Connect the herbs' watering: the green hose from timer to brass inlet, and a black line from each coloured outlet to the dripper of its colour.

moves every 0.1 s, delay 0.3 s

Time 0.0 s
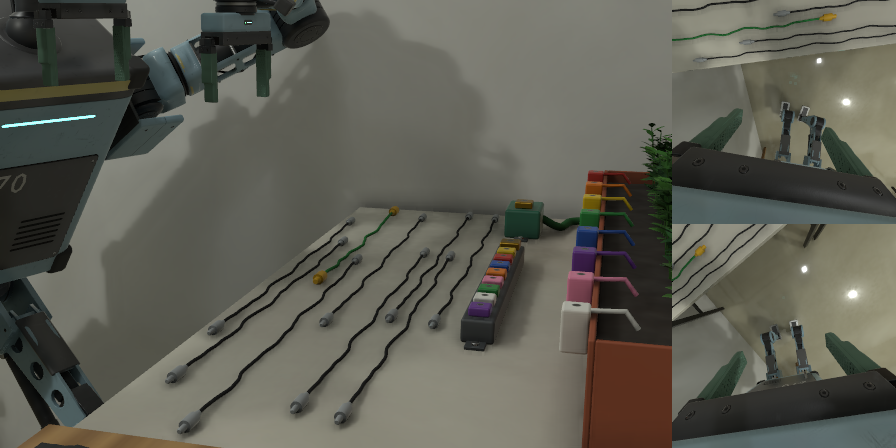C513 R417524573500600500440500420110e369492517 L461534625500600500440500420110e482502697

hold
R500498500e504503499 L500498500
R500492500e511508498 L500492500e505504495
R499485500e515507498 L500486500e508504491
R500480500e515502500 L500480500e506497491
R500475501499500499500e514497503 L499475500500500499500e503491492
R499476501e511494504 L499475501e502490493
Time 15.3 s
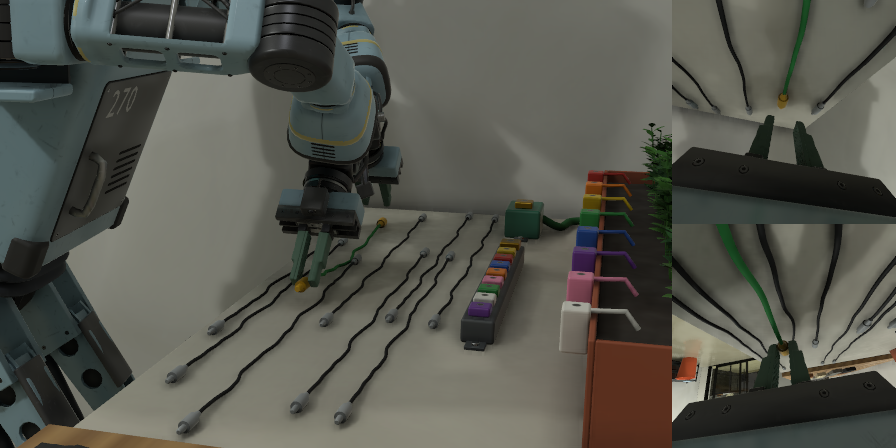C513 R489589554480574435596501471014e487508525 L519585668520573565404500529028e500498694

hold
hold
L504509499501498499500
L507517499501496499500e504517493
L505518499e502519497
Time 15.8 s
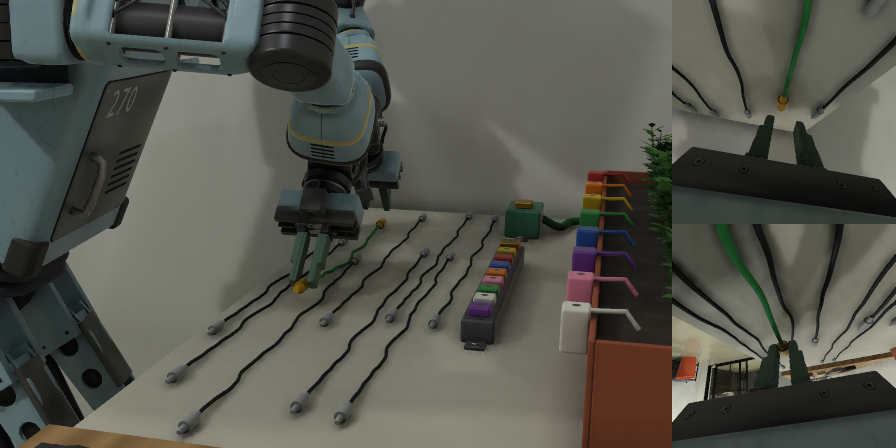C513 R489589554480573435596500471014e487508525 L519586668520573565404500529028e500498693

L502514500500499500500e500516500
L500511500
L499509500
L500505500
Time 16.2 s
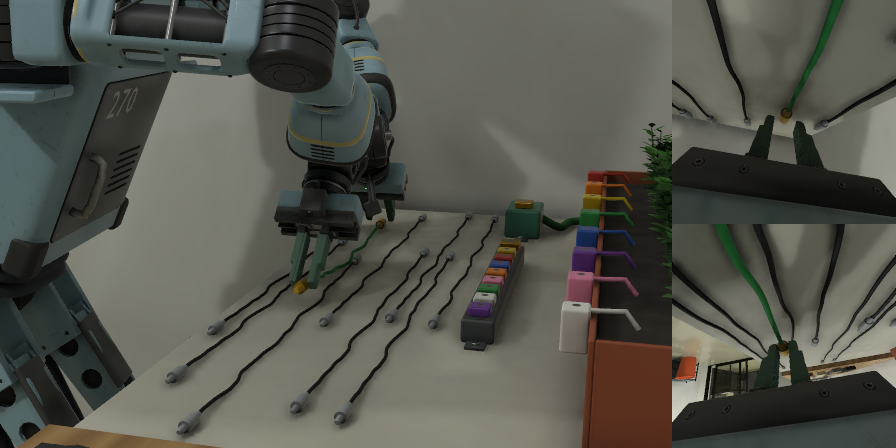C513 R489589554480573435596500471014e488508525 L521592667518573566403500526028e501505692

hold
hold
L500504500499500501472
hold
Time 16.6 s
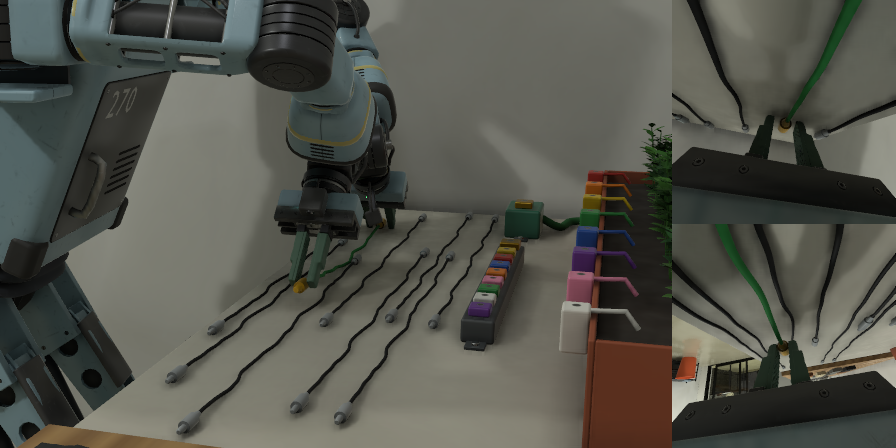C513 R489589554480573435596500471014e487508525 L521594668518572567403500525028e501507691

hold
hold
R500498500 L498503500
R501493500 L498496499
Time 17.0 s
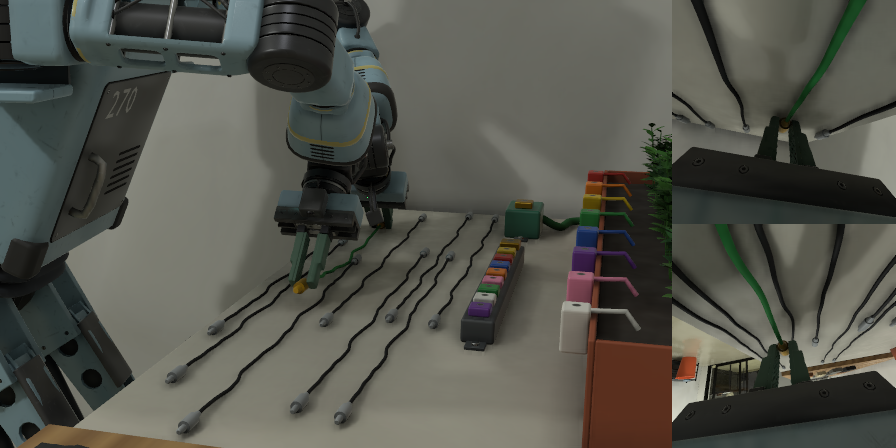C513 R489589554480573435596500471014e488508525 L521594667518572567403500525014e501507691

R502485501e500487499 L499485496
R504475501 L503470493
R508467501 L505460490
R514461500501501500500e498464500 L510453487499498500500
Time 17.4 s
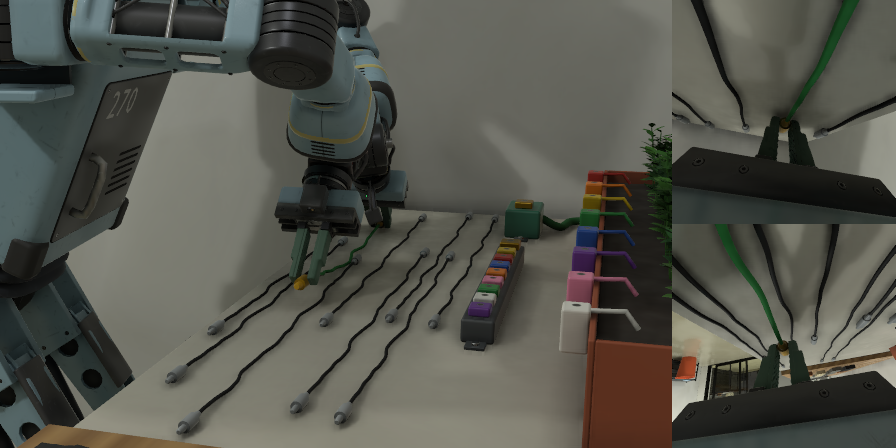C513 R489585554480573435596500471014e488505525 L521591666517573566403500525014e501505692

R521457500503502499500e496459499 L517450486497495500500
R529458501506505498500e494468490 L525451487493490501500
R535462500510508497500e494479485 L531456486490485502500
R542467500513510495500e494486483 L537462486487480501500
